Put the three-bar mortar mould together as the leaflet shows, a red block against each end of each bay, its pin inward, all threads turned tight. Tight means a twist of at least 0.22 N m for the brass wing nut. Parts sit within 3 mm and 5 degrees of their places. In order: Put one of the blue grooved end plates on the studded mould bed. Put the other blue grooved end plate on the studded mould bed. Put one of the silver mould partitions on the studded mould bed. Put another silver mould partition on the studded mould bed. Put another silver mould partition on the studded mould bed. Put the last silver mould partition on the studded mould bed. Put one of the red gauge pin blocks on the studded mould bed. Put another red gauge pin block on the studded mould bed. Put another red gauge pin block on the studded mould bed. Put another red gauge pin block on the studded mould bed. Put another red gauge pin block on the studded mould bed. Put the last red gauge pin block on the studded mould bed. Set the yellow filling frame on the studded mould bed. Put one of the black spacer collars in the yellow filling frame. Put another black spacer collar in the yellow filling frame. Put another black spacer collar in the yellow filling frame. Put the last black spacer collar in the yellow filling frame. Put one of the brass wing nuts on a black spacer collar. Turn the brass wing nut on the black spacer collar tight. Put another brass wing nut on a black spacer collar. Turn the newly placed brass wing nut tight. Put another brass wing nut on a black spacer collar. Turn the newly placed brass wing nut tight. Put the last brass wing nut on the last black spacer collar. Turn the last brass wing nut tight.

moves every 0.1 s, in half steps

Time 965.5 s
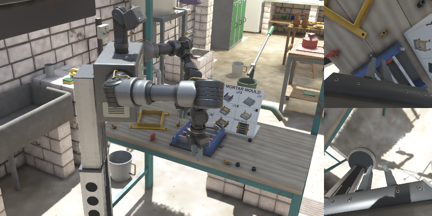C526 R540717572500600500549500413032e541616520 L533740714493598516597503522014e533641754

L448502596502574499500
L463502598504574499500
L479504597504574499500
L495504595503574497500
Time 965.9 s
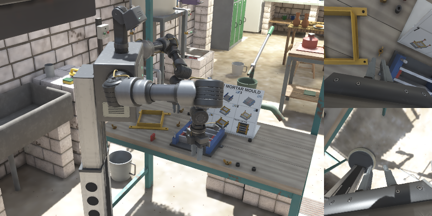C526 R540717572500600500549500413032e541616520 L525740734503598519595503470014e512641771

L509506593501572498500
L521508592501570498500
L534508592501570496500
L549508594501570496500
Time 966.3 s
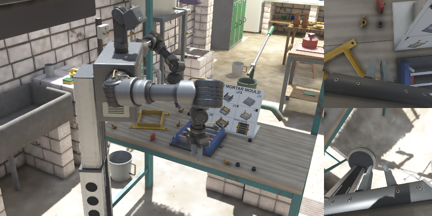C526 R540717572500600500549500413032e541616520 L530742757515598515564502423014e487638782

L559510594501570496500
L568512587501566496500
L574512581501562496500
L580514577499560496500e536498494
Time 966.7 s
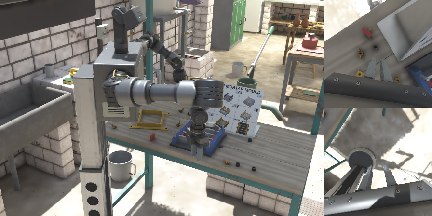C526 R540717572500600500549500413032e541616520 L542744773522597508528501404014e482638784

L581516575499556496500
L583516568499550496500
L572520559499542498500
L557524542502532499500
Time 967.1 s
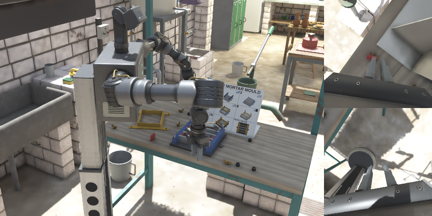C526 R540717572500600500549500413032e541616520 L560749789524597497490499401014e495640780

L539524529502522499500
L518514512501510498500
hold
L499498498500500500500
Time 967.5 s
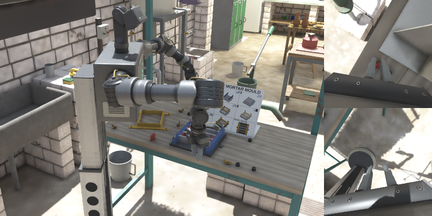C526 R540717572500600500549500413032e541616520 L563751791525597496483500402014e501643777

hold
L502500499500500500500
hold
L500500500500500500504
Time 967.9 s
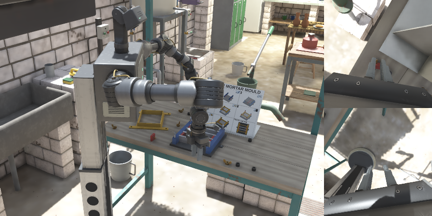C526 R540717572500600500549500413032e541616520 L564751791524597496482500402014e502643777

L500510500
L502526499
L502540499
L502546499
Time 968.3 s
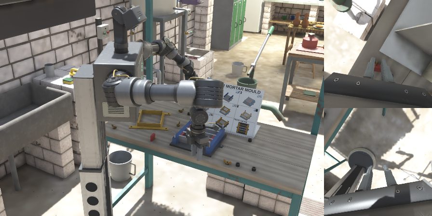C526 R540717572500600500549500413032e541616520 L564757791524597495482500402018e504646775

L500542500
L499534498
L496522499
L496512499
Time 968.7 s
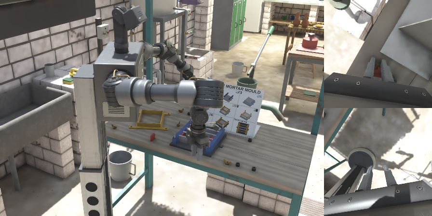C526 R540717572500600500549500413032e541616520 L564764791524597495483500402018e507651773

L496506501
hold
hold
L500500500500500500482
hold
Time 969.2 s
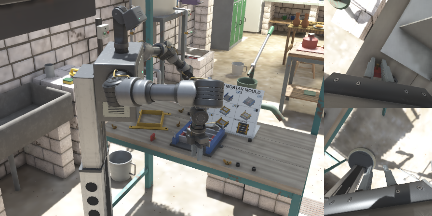C526 R540717572500600500549500413032e541616520 L564764791524597496483500402018e507652773

hold
hold
L500498500
L500488500
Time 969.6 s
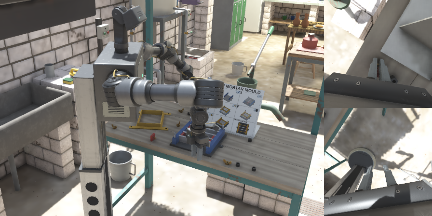C526 R540717572500600500549500413032e541616520 L564764791524597495483500402007e507652773

L500472500
L499452498500498500500
L498434494500496500500
L501420483500484500500
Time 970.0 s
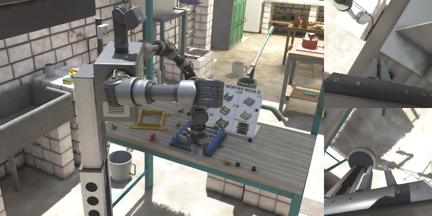C526 R540717572500600500549500413032e541616520 L564756791525597496484500401007e503645776

L507412465500468500500
L512420445500452500500
L514434430498440501500
L515452421499432502500
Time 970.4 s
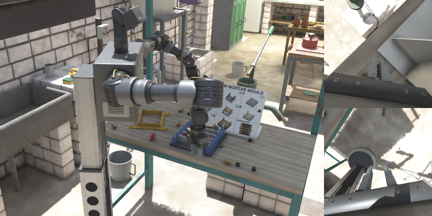C526 R540717572500600500549500413032e541616520 L565739781525597504515500401007e496638779

L516466417501430502500
L516478417501428502500
L515486419501430502500
L513492420501430502500e578496460
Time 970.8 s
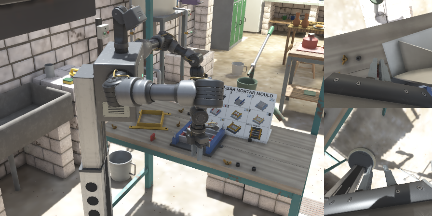C526 R540717572500600500549500413032e541616520 L568734764520597515561500421007e506637775

L510498418501430502500
L510500418500430500500
L510504418498430501500
L510506416498428501500e584504429
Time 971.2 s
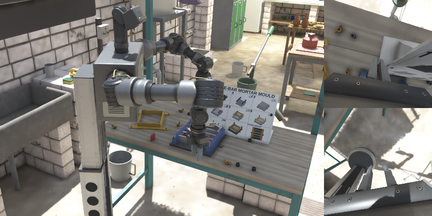C526 R540717572500600500549500413032e541616520 L571734748510597523592500461007e522638764

L510508416500428500500e582496423
L512510418500430500500e579492418
L510514416500430500500e569492419
L510514418500430500500e559504421
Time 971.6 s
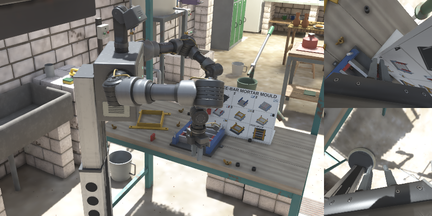C526 R540717572500600500549500413032e541616520 L573737730498597525599500510007e538637748

L510516418500430500500e551506422
L510520416498428501500e545512423
L510522416500430500500e539512423
L510528416500432500500e532520427
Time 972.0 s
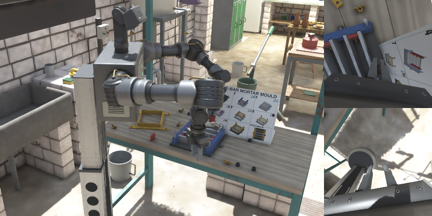C526 R540717572500600500549500413032e541616520 L575740715487597521585500552007e548639731

L512528416499432498500
L509532429499442498500
L506532448500456500500
L504524470498476501500
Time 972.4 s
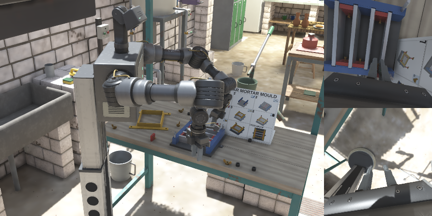C526 R540717572500600500549500413032e541616520 L577747698478597513551500586007e552647719

L501510489499490498500
L499500498499498498500
hold
L500498500
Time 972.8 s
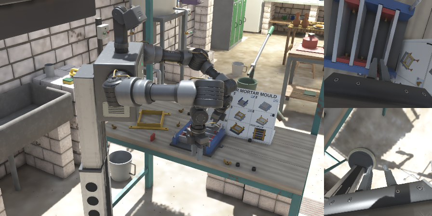C526 R540717572500600500549500413032e541616520 L577749697478597512548500588007e552648718

L500500500
L500504500
L498508501
L498510501
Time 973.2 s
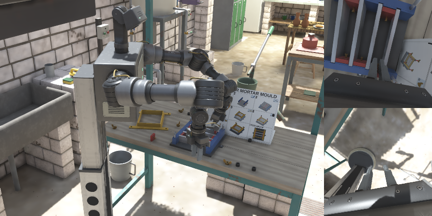C526 R540717572500600500549500413032e541616520 L577750697478597512548500588007e552649718

L498512501
L500512500
L500510500
L500506500
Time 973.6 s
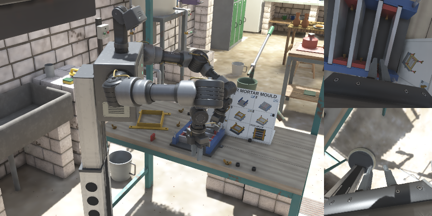C526 R540717572500600500549500413032e541616520 L577753697478597512548500588007e552651717

hold
hold
L500512500
L500528500
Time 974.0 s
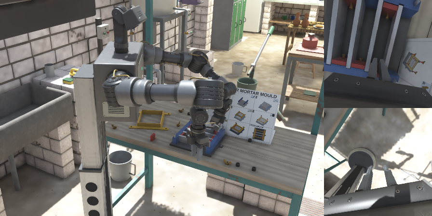C526 R540717572500600500549500413032e541616520 L577755697478597512548500588007e552652717

L500536500
L502532499
L502522499
L502512499
